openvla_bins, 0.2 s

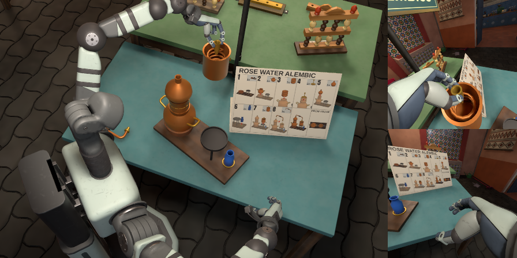R 235 261 1335, -32 -7 95, 88 -40 26, 56, tips 13 5 105, 20 73 106, 5 74 105, -8 34 55. L 81 -302 1365, 29 84 45, -84 45 -30, 16, tips 12 -25 104, 20 -53 106, 5 -53 105, -8 -36 47. Base. Camera 1427, 1 -53 -85

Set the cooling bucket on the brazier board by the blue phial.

128 128 128 128 128 128 178 128 128 128 128 128 128 128 128 128 128 128 128 129 146 118 128 143 153 2 128 128 128 128 128 128 128 128 128 128 128 128 128 128 128
